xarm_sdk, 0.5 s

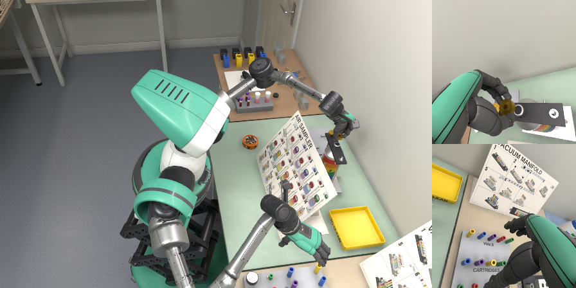R 475 -213 248, 0 0 -100, 100 0 0, 96, tips 15 -12 123, 21 106 124, 4 106 125, -13 107 122, -28 104 102. L 573 282 263, -1 1 -100, -68 -73 0, 22, tips 15 -28 124, 24 -64 125, 6 -65 125, -10 -42 56, -22 -42 51. Base. Camera 336 -745 1188, -16 67 -72, 97 25 2
right.set_servo_cartesian([474.7, -213.5, 248.1, -179.8, 0.1, 89.9])
right.set_gripper_position(850)
right.move_thumb(14.9, -12.0, 123.1)
right.move_index(21.1, 105.6, 124.2)
right.move_middle(4.0, 106.3, 125.3)
right.move_ring(-12.5, 106.7, 121.6)
right.move_little(-28.1, 104.4, 102.2)
left.set_servo_cartesian([572.8, 281.6, 263.4, 179.9, 0.7, -42.9])
left.set_gripper_position(191)
left.move_thumb(15.4, -28.0, 124.2)
left.move_index(24.4, -64.5, 125.2)
left.move_middle(5.6, -64.6, 125.2)
left.move_ring(-10.4, -42.3, 55.8)
left.move_little(-22.0, -41.8, 50.8)
base.move(0.0, 0.0, 0.0)

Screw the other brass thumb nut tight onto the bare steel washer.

right.set_servo_cartesian([474.9, -213.8, 247.8, -179.8, 0.0, 89.9])
left.set_servo_cartesian([591.1, 231.9, 252.0, 180.2, 0.4, -25.6])
left.set_gripper_position(60)
left.move_thumb(17.1, -44.9, 119.2)
left.move_index(22.8, -55.1, 122.6)
left.move_middle(5.9, -56.9, 122.2)
left.move_ring(-10.2, -42.1, 55.8)
left.move_little(-21.4, -41.4, 51.2)
